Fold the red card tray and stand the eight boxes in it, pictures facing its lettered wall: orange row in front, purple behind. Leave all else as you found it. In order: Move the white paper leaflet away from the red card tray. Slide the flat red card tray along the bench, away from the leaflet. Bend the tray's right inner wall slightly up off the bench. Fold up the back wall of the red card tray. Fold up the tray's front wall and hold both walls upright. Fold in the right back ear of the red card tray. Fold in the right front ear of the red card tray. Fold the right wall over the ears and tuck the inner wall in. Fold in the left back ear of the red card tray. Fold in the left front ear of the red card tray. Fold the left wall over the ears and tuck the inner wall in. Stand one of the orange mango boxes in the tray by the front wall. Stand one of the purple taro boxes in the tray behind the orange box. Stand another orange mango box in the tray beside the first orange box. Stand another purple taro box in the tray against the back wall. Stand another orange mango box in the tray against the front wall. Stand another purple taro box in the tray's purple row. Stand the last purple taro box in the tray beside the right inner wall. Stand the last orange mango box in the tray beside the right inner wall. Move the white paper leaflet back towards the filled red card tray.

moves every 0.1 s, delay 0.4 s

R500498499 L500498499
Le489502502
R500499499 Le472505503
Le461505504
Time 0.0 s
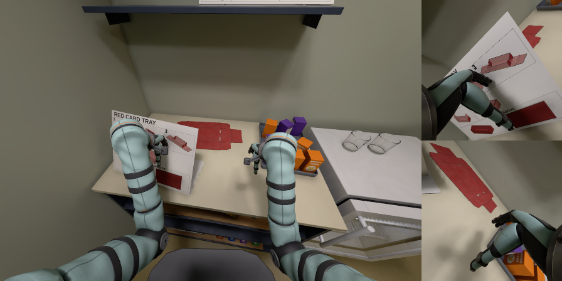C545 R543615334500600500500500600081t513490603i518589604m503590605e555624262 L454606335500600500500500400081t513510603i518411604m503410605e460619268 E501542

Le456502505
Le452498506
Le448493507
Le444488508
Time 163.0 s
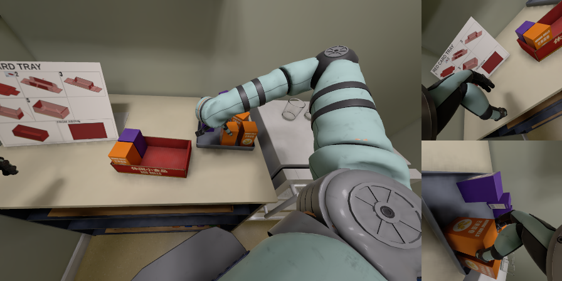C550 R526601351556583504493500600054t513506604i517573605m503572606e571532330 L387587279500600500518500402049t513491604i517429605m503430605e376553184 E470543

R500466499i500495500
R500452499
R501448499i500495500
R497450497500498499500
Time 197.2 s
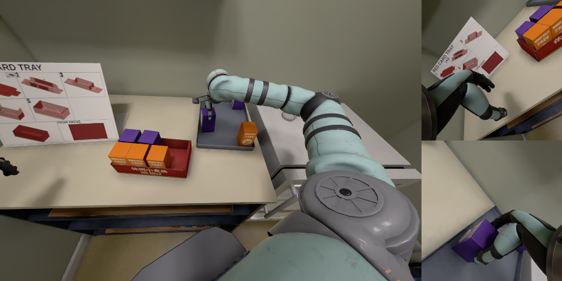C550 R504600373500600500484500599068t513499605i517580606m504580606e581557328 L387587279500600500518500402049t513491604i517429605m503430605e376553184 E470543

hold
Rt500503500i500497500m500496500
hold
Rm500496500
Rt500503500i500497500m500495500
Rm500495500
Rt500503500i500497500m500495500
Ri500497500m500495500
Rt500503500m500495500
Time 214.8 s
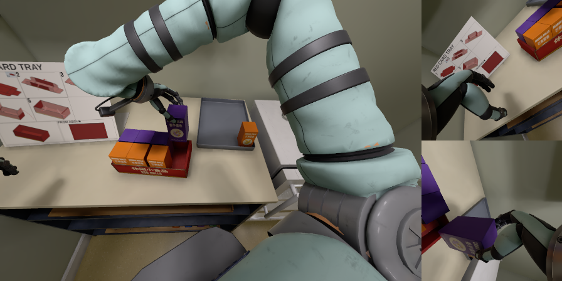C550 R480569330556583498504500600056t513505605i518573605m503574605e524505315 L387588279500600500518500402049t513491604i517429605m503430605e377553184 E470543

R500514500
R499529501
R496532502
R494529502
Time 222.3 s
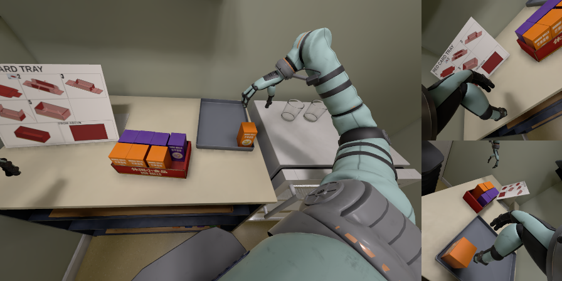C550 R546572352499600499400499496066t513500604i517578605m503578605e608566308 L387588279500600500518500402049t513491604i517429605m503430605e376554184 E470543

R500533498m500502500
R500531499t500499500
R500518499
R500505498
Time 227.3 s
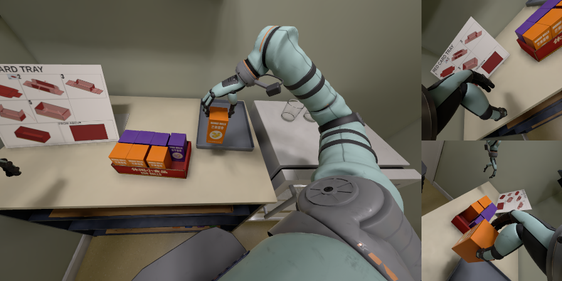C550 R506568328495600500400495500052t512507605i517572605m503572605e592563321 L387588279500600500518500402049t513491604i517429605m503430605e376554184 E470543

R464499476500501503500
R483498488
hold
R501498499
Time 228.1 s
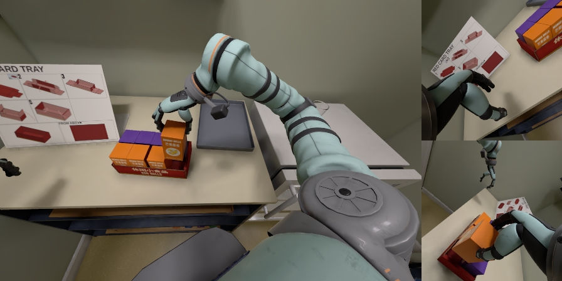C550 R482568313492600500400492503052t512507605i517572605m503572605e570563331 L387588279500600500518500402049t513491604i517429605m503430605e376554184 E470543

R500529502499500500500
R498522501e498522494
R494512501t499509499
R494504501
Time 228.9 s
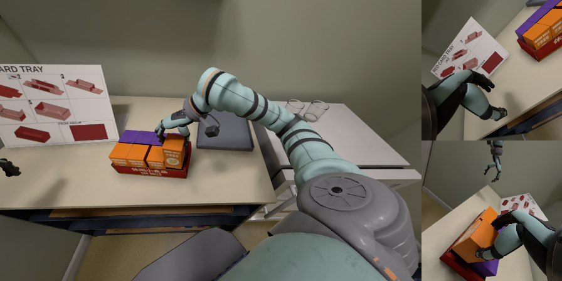C550 R479583315492600498400492503052t513507605i517572605m503572605e569576328 L387588279500600500518500402049t513491604i517429605m503430605e376554184 E470543

R499499499
R497500499
R497500499500501500500
R498499499
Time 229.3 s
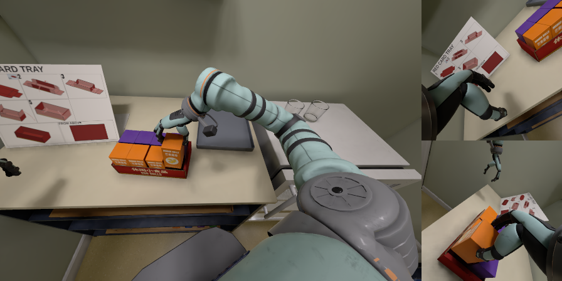C550 R478583315492600498400492504052t513507604i517572605m503572605e569576328 L387588279500600500518500402049t513491604i517429605m503430605e376554184 E470543

hold
hold
hold
R503498501
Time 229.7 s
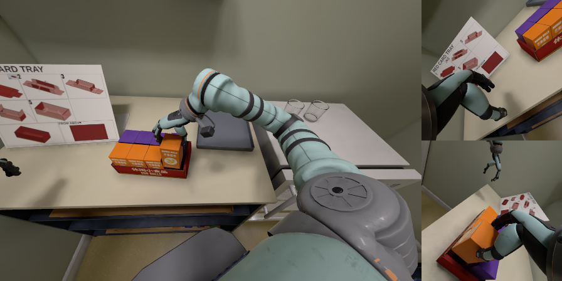C550 R477584315492600498400492504052t513507604i517571605m503572605e568576328 L387588279500600500518500402049t513491604i517429605m503430605e376554184 E470543

R505498503
R505502502
R502507500
R501513499
R501518498
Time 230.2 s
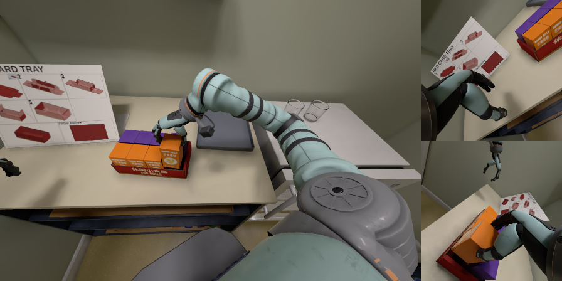C550 R477584315492600498400492504052t512507604i517571605m503572605e568576329 L387588279500600500518500402049t513491604i517429605m503430605e376554184 E470543

R501522498
R501522499e501522490
R500518499
R500513499
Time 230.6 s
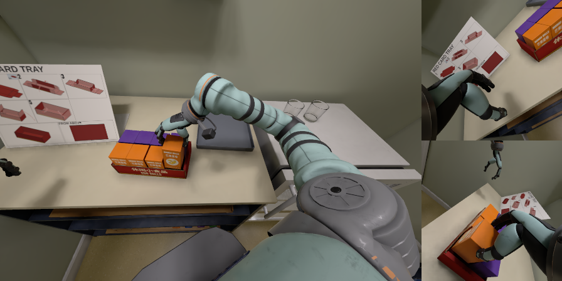C550 R478589316492600498400492504052t512507604i517571605m503572605e570580326 L387588279500600500518500402049t513491604i517429605m503430605e376554184 E470543

R500508499
R501505500
R501502500
hold
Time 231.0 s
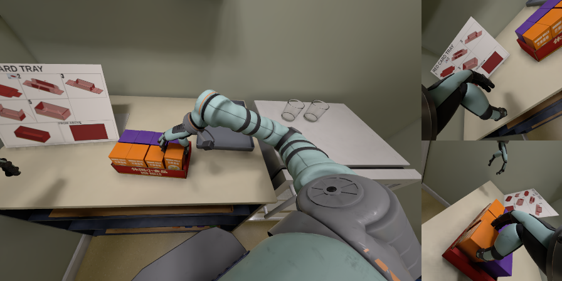C550 R478597316492600498400492504052t512507604i517571605m503572605e571587323 L387588279500600500518500402049t513491604i517429605m503430605e376554184 E470543

hold
R501500499t501504500i500497500m500499500
R502500499t500501500i500500501m500501500
Rt500499500i500501500
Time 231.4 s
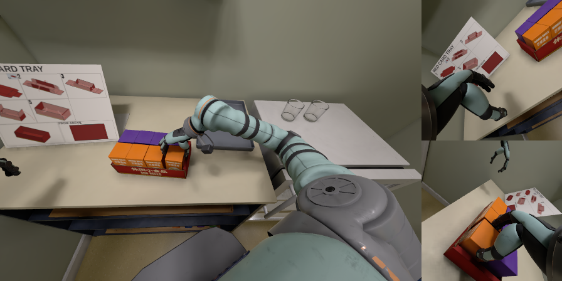C550 R478600316491600498400492504051t512507604i517571605m503571605e571589322 L387588279500600500518500402049t513491604i517429605m503430605e376554184 E470543

R501498499t500499500i500502500m500502500
R501493499t500498500i500502500m500503500
R501486499t500497500i500503500m500503500
R500478500t500496500i500503500m500503500
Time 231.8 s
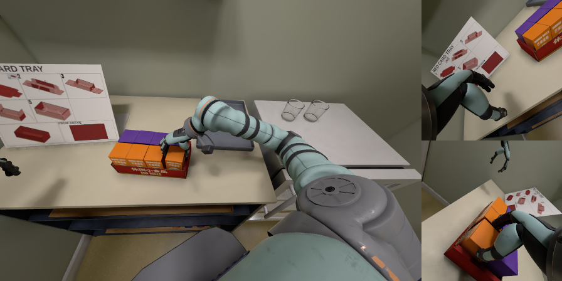C550 R478600316491600498400491504053t513507604i517572606m503572605e572589322 L387588279500600500518500402049t513491604i517429605m503430605e376554184 E470543

R500471500
R502461502e494473513
R505455505e497469512
R515463518e509475506
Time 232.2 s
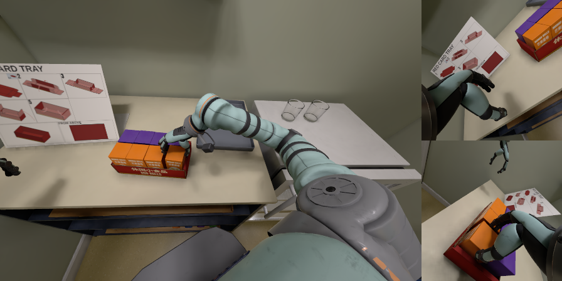C550 R478598316492600498400492504058t513504604i518575606m503575605e572587323 L387588279500600500518500402049t513491604i517429605m503430605e376554184 E470543

R524476531e521486499
R530485538e524492495
R531488540e522494493
R531490539e519495493
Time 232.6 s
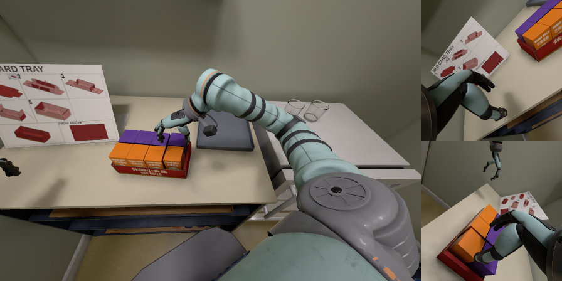C550 R480580318492600498400492504062t513502604i518577606m503576605e572573329 L387588279500600500518500402049t513491604i517429605m503430605e376554184 E470543

R530490539e515494495
R530490539e511494497
R528490536e507493498
R517493522
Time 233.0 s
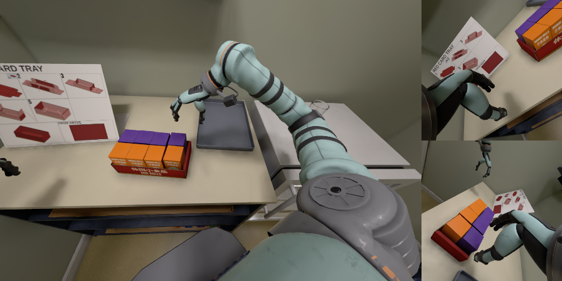C550 R492574335491600498400491504062t513502604i518577606m503576605e581569326 L387588279500600500518500402049t513491604i517429605m503430605e376554184 E470543

R506497506
hold
hold
hold
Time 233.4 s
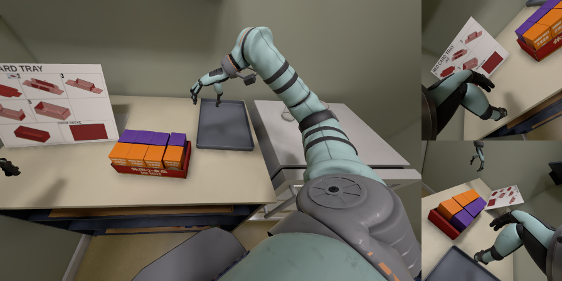C550 R503570350491600498400491504062t513502604i518577606m503576605e585567325 L387588279500600500518500402049t513491604i517429605m503430605e376554184 E470543

hold
R500499499
hold
R500499499
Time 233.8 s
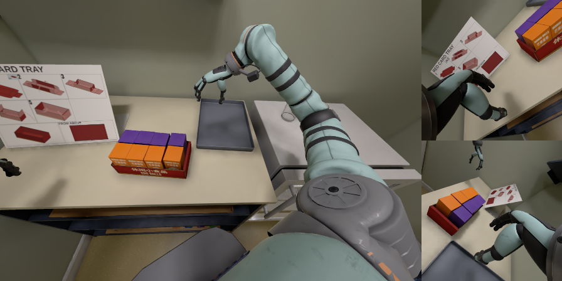C550 R504570352491600498400492504062t513502604i518577606m503576605e586567325 L387588279500600500518500402049t513491604i517429605m503430605e376554184 E470543

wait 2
E503500
E518498
E547496
E580493
E608491
E621490
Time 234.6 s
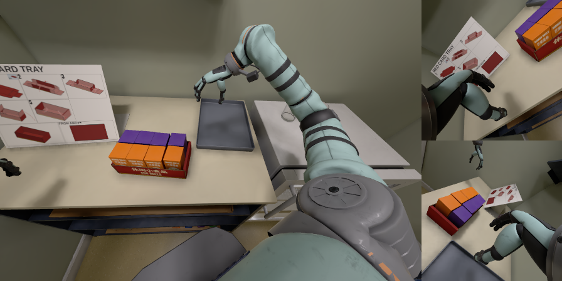C550 R505570352492600498400492505062t513502604i518577606m503576605e586567324 L387588280500600500517500401049t513491604i517429605m503430605e376554185 E470543

E617490
E596492
R500499499 E562494
hold
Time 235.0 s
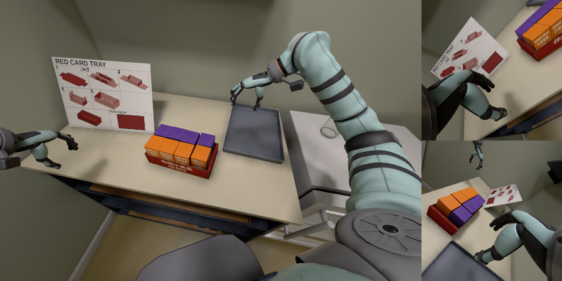C549 R539570346491600501406492532062t513502604i518577606m503576605e610567297 L406588309500600500489500401049t513491604i517429605m503430605e369554222 E486541

hold
hold
hold
hold
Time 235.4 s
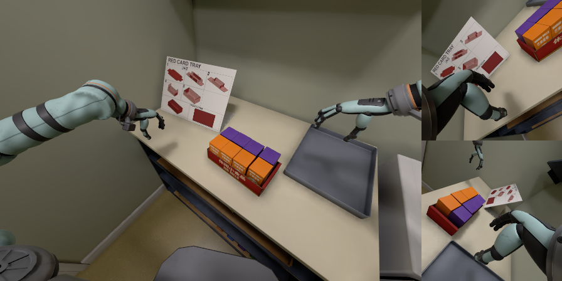C547 R587571318493600504429492569062t513502604i518577606m503576605e629568244 L451589342500600500448500415049t513491604i517429605m503430605e379555278 E512539

hold
L497487516499496501500t500497500i500501500m500502500
L495475533497492501500t500494500i500505500m500505500
L495471538496490501500m500505500
L494471538497490501500i500505500m500505500
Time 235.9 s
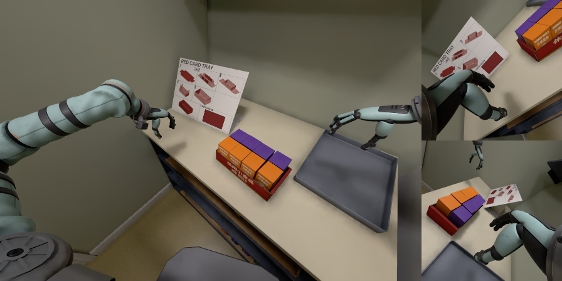C547 R590571315493600505432492572062t513502604i518577606m503576605e630568239 L456590344500600500444500417049t513491604i517429605m503430605e382555283 E514539

L494471538497490502500t500498500i500502500m500501500
L494471538497490502500t500493499i500504499m500502499
L494471538498490502500t500499500i500501500m500501500
L494471538498490502500t500496500i500504500m500503500
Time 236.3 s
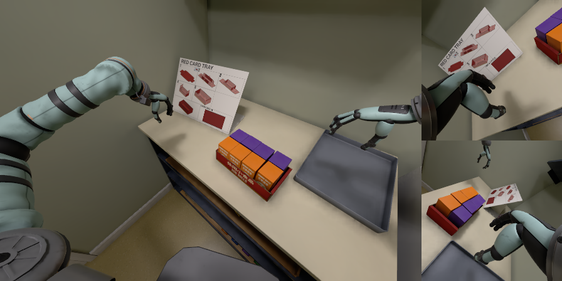C547 R590571315493600505432492572062t513502604i518577606m503576605e630568238 L453580357499600495455495411040t513486604i517434605m503434605e388554291 E514539

L493471539498489502500t500503500i501500500m500500501
L494471538498489502500t500502501m500499500
L494472536498490502500i500498500m500499500
L495474534498491501500
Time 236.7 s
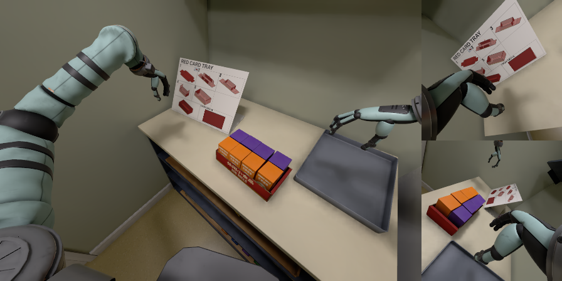C547 R590571315493600505432492572062t513502604i518577606m503576605e630568238 L450566377498599488470488405033t513483604i517437605m503437605e403548305 E514539

L497482521499494501500
L499492506
hold
hold
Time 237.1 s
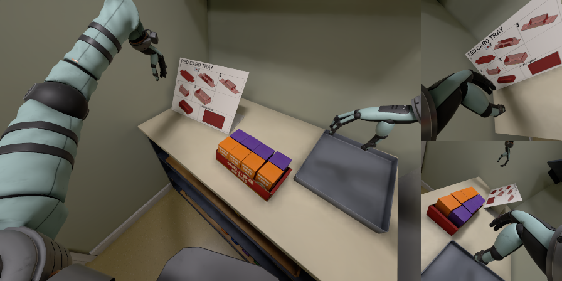C547 R590571314493600505432492572062t513502604i518577606m503576605e630568238 L447555393499598483484483403036t512485605i518437605m503436605e425537313 E514539

hold
hold
hold
L500498497
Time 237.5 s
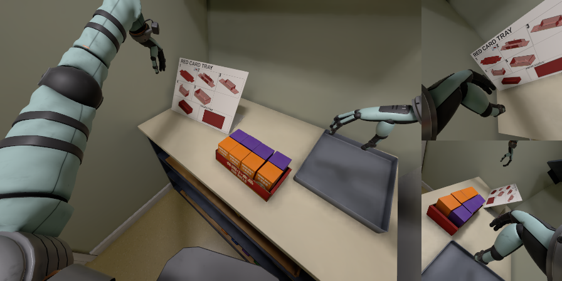C547 R590571314493600505432492572062t513502604i518577606m503576605e630568238 L447553395498598483487483402036t513485605i518436605m503436605e429534314 E514539

hold
hold
hold
hold
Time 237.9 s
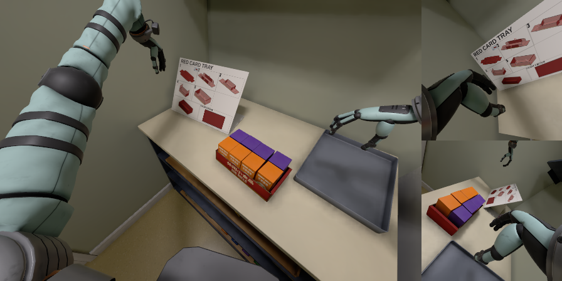C547 R590571314493600505432492572062t513502604i518577606m503576605e630568238 L447553395498599483487483402036t513485605i518436605m503436605e429534314 E514539

B500501498
B502508490
B506520476
B510532461
B513542448
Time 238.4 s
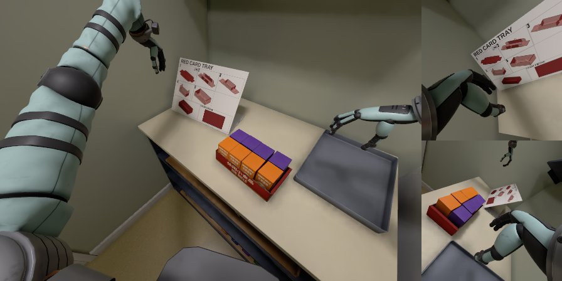C547 R590571314493600505432492572062t513502604i518577606m503576605e630568238 L447553395498599483487483402036t513485605i518436605m503436605e428534314 E514539

B515549439
L498500500500500500500 B517553433
L501498498 B518555430
B518554431
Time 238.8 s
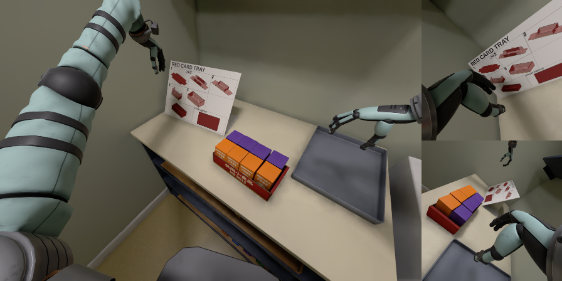C547 R590572315492600505432491572062t513502604i518577606m503576605e630568241 L446553395498599483487483402036t513485605i518436605m503436605e427535313 E514539

B517551436
B514544445
B511535456
B507525469
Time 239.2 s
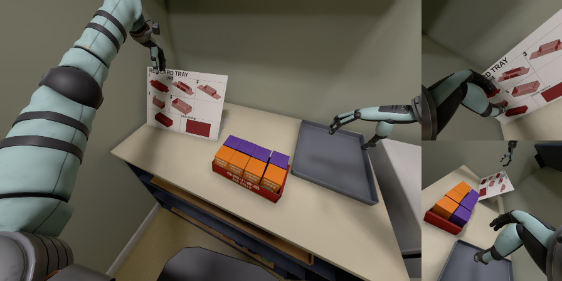C547 R591571315493600505432492572062t513502604i518577606m503576605e630568239 L447553395498599483487483402036t513485605i518436605m503436605e429534314 E514539

B503513484
hold
hold
hold
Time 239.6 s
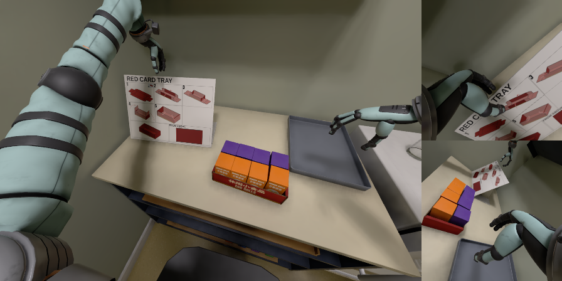C547 R591571314493600504432492572062t513502604i518577606m503576605e631568237 L447554395498598483487483402036t513485605i518436605m503436605e430534313 E514539

hold
hold
hold
hold
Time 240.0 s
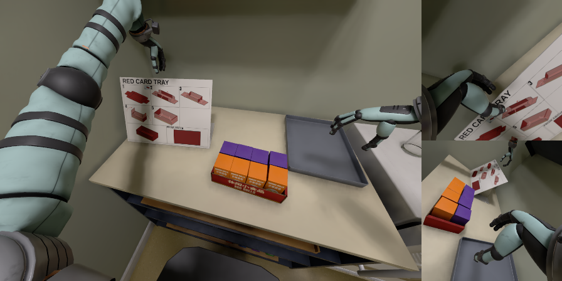C547 R590571314493600505432491572062t513502604i518577606m503576605e629568238 L447553395498599483487483402036t513485605i518436605m503436605e428534314 E514539

hold
hold
L500501498
L500511500
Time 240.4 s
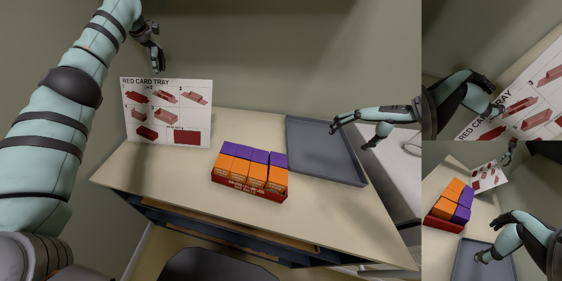C547 R590571314493600505432492572062t513502604i518577606m503576605e630568238 L447553395498598483487483402036t513485605i518436605m503436605e429534314 E514539

L500522501
L500527502
L500525502500501500500
L500514500
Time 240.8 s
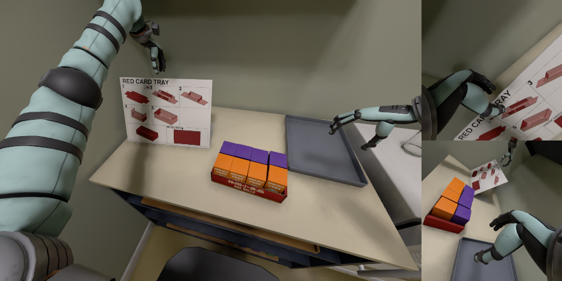C547 R590571315493600505432492572062t513502604i518577606m503576605e630568238 L447555395498598483487483402036t513485605i518436605m503436605e428536314 E514539

L500503498
hold
hold
hold
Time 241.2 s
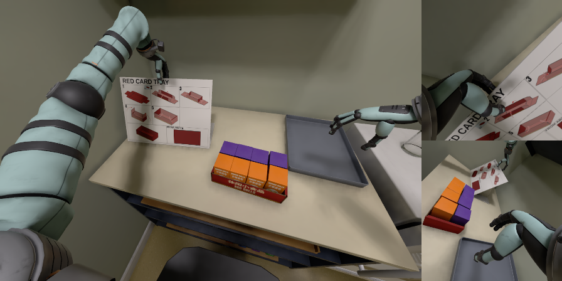C547 R590571314493600505432492572062t513502604i518577606m503576605e630568238 L447565397497598483486482403036t513485605i518436605m503436605e426541314 E514539

hold
Lt500494500i500505500m500505500
hold
Lt500494500i500505500m500505500
Lt500494500i500505500m500505500
Lt500495500i500505500m500505500
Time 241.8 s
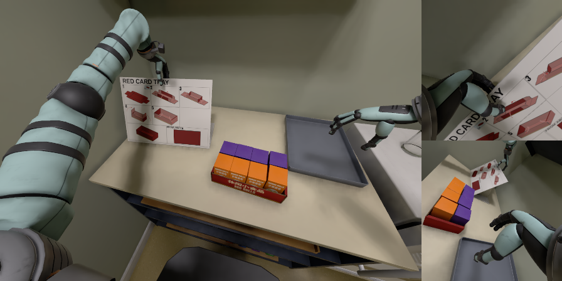C547 R590571314493600505432492572062t513502604i518577606m503576605e630568238 L447566397497598483486483403035t513484605i518436605m503437605e426542314 E514539

Lt500495500i500505500m500505500
Lt500494500i500505500m500505500
Lt500494500i500505500m500505500
Lt500494500i500505500m500506500
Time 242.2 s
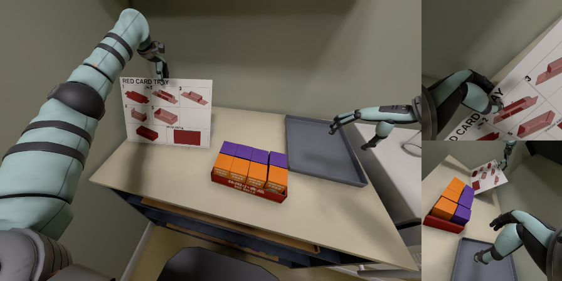C547 R590571314493600505432492572062t513502604i518577606m503576605e630568238 L447566397497598483486483403021t513477605i517443605m503443605e425542314 E514539

Lt500494500i500505500m500506500
Lt500494500i500506500m500501500
Lt500495499i500506500
Li500503499m500503499
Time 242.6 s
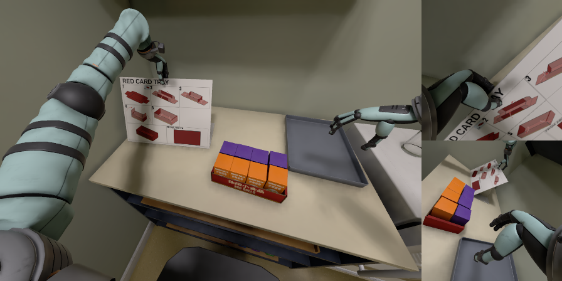C547 R590571314493600505432492572062t513502604i518577606m503576605e630568238 L447566397497598483486483403010t513471605i517449605m503449606e426542314 E514539

Lt501490496i500506497m500505498
Lt502484493i499510495m500507497
Lt502482492i499511495
Lt502484493m501507497
